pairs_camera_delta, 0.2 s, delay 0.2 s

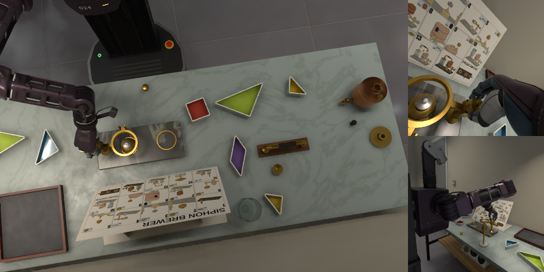R -336 30 1147, 0 17 98, -20 97 -17, 17, tips 8 23 104, 21 51 104, 5 56 105, -8 34 49, -18 34 44. Base. Camera 1266, 0 -18 -98

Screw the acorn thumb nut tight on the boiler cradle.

position x=-2 y=+0 z=+0 rotation rx=-0.1 ry=+4.5 rz=+26.6 grip=-16 thumb thumb_x=+12 thumb_y=+34 thumb_z=-16 index index_x=-4 index_y=-16 index_z=-7 middle middle_x=-1 middle_y=-18 middle_z=-9 ring ring_x=+0 ring_y=+0 ring_z=+0 little little_x=+0 little_y=+1 little_z=-1 | base forward=+0 left=+0 turn_left=+0.0
